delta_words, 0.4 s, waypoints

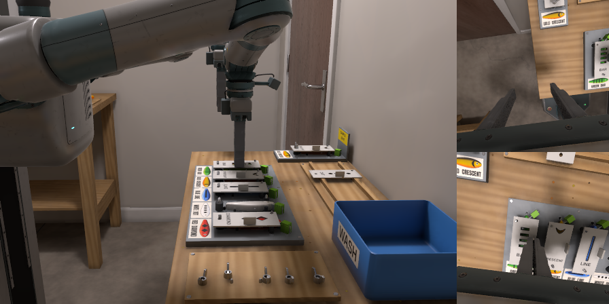R 29 314 977, 0 100 0, 4 0 -100, 3. L -21 216 1233, -1 100 0, 5 0 -100, 80. Base. Camera 350, 0 28 96, 100 0 0

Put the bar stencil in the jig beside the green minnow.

R right 0 tipaway 0 open 12 L right 0 cw 1 B500500500
